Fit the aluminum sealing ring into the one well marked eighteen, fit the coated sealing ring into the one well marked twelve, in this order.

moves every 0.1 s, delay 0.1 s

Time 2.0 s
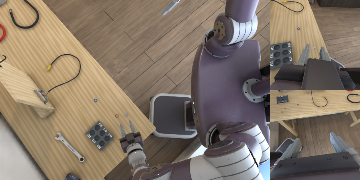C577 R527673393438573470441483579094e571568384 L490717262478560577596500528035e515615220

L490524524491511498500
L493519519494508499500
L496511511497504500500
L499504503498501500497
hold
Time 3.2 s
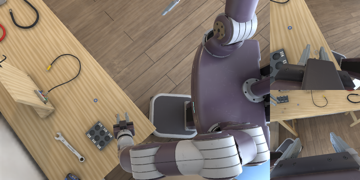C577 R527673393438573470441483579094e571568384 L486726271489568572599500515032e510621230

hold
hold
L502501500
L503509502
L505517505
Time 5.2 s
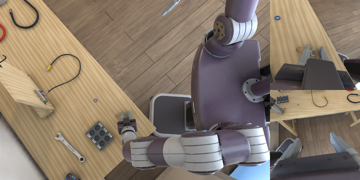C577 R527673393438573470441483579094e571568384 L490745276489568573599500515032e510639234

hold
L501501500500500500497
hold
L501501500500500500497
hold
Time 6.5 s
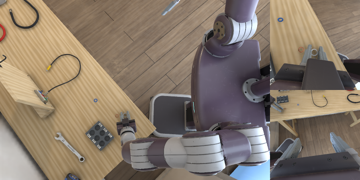C577 R527673393438573470441483579094e571568384 L488741274488568573599500516023e510635233

L463486469500495500500
L459495466500494500500
L458499465500495501500
L461501466500496501500
L469501473500496500500
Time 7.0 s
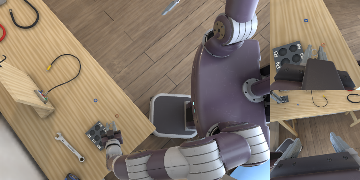C577 R527673393438573470441483579094e571568384 L466736257482568571597500525023e507637221

L478500481
L489499490
L498499497500499501500
hold
L501500500
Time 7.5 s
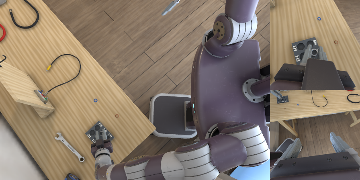C577 R527673393438573470441483579094e572568384 L458736250480568571596500528023e507640219

hold
L500501500
L500507500
L500513500
L500513500
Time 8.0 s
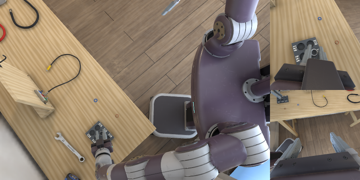C577 R527673393438573470441483579094e571568384 L457738250480568571596500528023e507644219

L501510500
hold
hold
L500499499
hold
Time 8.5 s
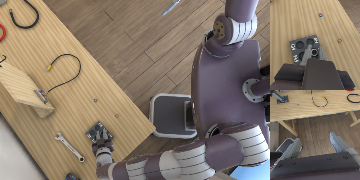C577 R527673393438573470441483579094e571568384 L457742250480568571596500528023e507647219

hold
L501499500500500500505
hold
hold
hold
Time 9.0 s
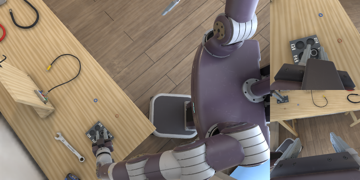C577 R527673393438573470441483579094e571568384 L457742251480568571596500528028e507647219

L501490500
L500482503500499500500
L496478515500498500500
L493478529500496500500
L491485540500495500500
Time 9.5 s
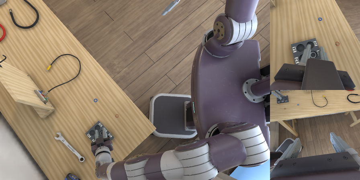C577 R527673393438573470441483579094e571568384 L456735255478568570595500530028e505637224

L489494546500494500500
L489500547500493500500
L488500546501492500500
L489500545501493500500
L490501542500494501500
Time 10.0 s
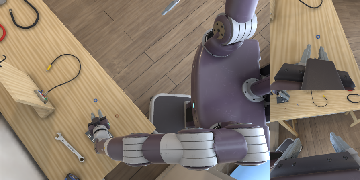C577 R527673393438573470441483579094e571568384 L450733277470568567591500541028e504635238

L492500533500496501500
L495500523
L498499511500499500500
L499499502
hold
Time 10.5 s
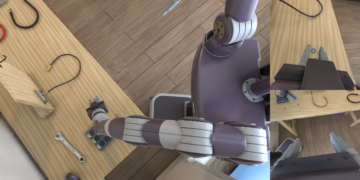C577 R527673393438573470441483579094e572568384 L447733294466568565589500547028e505637250

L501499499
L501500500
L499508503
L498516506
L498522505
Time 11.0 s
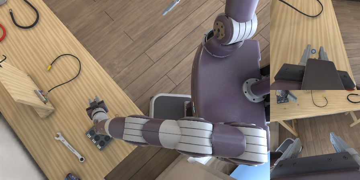C577 R527673393438573470441483579094e572568384 L446735294466568565589500546028e505639250

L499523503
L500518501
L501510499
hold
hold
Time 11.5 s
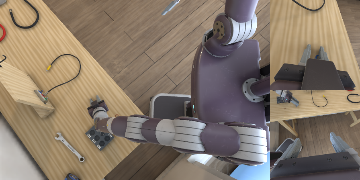C577 R527673393438573470441483579094e572568384 L445745296466568565589500546028e506651251

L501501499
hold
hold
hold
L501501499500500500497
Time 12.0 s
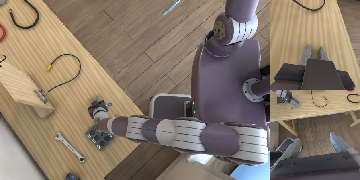C577 R527673393438573470441483579094e571568384 L445745296466568565589500546029e506651251

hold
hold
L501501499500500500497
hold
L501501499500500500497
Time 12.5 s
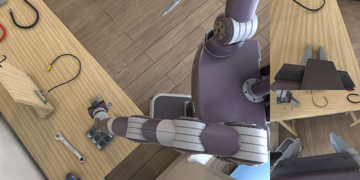C577 R527673393438573470441483579094e571568384 L445745296466567565589500547024e506651251

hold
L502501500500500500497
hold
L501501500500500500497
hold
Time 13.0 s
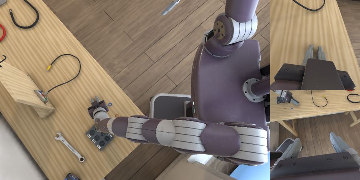C577 R527673393438573470441483579094e571568384 L445745296466567566589500546017e506651251

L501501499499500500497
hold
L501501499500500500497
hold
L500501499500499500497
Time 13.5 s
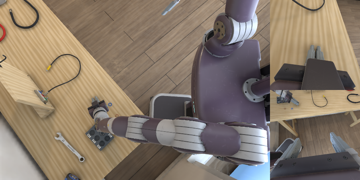C577 R527673393438573470441483579094e571568384 L446745296466568565589500546008e506651251

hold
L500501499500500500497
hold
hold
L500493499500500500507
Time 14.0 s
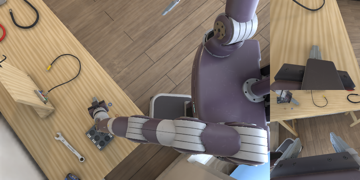C577 R527673393438573470441483579094e571568384 L446745296466567565589500546000e506651251

L501484499500501500500
L507475497500506500500
L517471494500511500509
L525476490500514500500
L531487488500516500508
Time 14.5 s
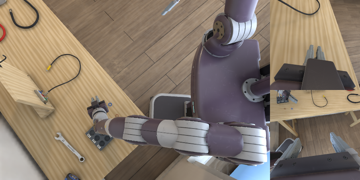C577 R527673393438573470441483579094e571568384 L449736295471568568592500539013e504640250

Re500500500 L534495486501516500500e503493487
L534499486501515500509
L529501488500512499500
L522500492500508499500
L512500495
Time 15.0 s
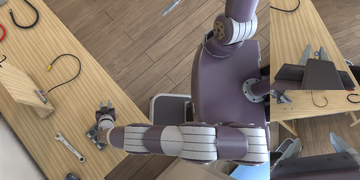C577 R527673393438573470441483579094e571568384 L465733288489568573599500515030e505634243

L505499498
hold
hold
L500508503
L500517507
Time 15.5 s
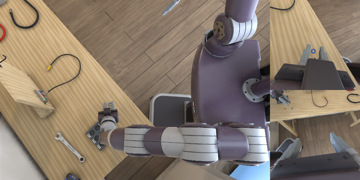C577 R527673393438573470441483579094e571568384 L468734287491568573599500512030e505634243

L500523507
L501524504
L501517502
L501510500
hold
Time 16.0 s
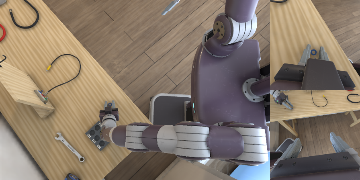C577 R527673393438573470441483579094e571568384 L467744291492568573599499512030e506645245

hold
L501501499
hold
L501501499500500500497
hold
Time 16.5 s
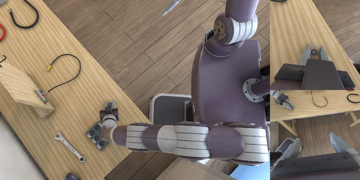C577 R527673393438573470441483579094e571568384 L467745290491568573599500512030e506646245

L501501499500500500497
hold
L501501499500500500497
hold
L501501500499500500497
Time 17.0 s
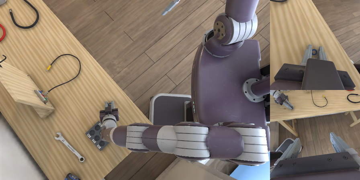C577 R527673393438573470441483579094e571568384 L467745290491567574599500512023e506647244

hold
L501501500500500500497
hold
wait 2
L500493495
L498484489500499500500
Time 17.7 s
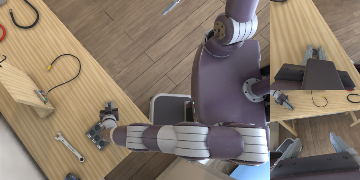C577 R527673393438573470441483579094e571568384 L467744290491568573599500512020e506645244

L493477477500497500500
L489476465500496500500
L486484457500495500500
L484493452500493500500
L483499449500492500500
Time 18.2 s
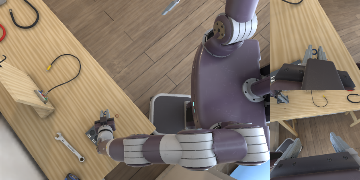C577 R527673393438573470441483579094e572568384 L461736274486568572598500519020e505637236

L483500450500493500500
L484501451500493500500
L485501453500494500500
L489500463500496501500
L493500474499497501500
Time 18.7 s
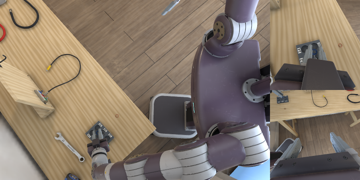C577 R527673393438573470441483579094e572568384 L452736249478567570595499531020e506643220

L496500487
hold
L501499500500500500500
L501499500
hold
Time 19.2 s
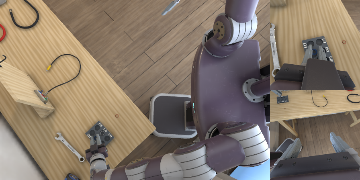C577 R527673393438573470441483579094e571568384 L450736244476568569594500533020e507645216

L501500499
L501507498
L501513498
L502513499
L501509499
L501505499
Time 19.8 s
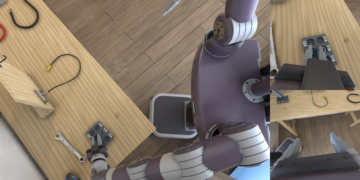C577 R527673393438573470441483579094e572568384 L450741243476568570595500532020e508652216

hold
hold
hold
hold
L501499500500500500506
hold
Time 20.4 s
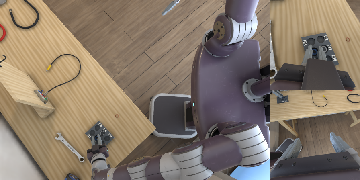C577 R527673393438573470441483579094e571568384 L450742243476568569595500533020e509652216

hold
hold
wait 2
L501489499
L502477496
L505465488
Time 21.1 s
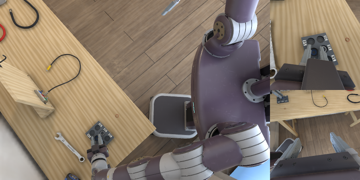C577 R527673393438573470441483579094e571568384 L450741243476568569594500533026e508650216

L508458480500500500534
L511455472
L513459469501501499540
L511469473501501499534
L508479481
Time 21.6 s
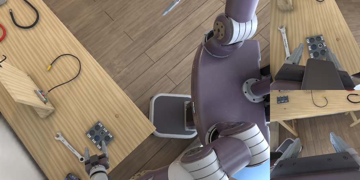C577 R527673393438573470441483579094e572568384 L454720232475568569594501534075e509628209

L505489490
hold
hold
L501499500
hold
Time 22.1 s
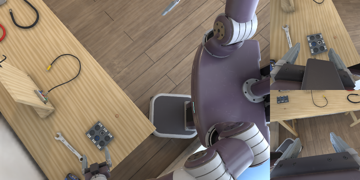C577 R527673393438573470441483579094e571568384 L456715227476568570594500533094e510624205

hold
hold
hold
hold
hold
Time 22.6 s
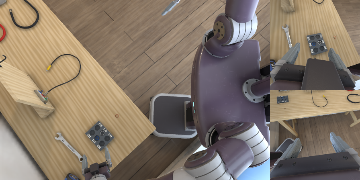C577 R527673393438573470441483579094e571568384 L456715227476568570594500533094e510624205

hold
hold
hold
hold
hold
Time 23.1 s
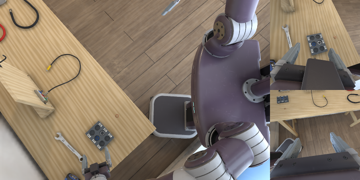C577 R527673393438573470441483579094e571568384 L456715227476568570594500533094e510624205

done
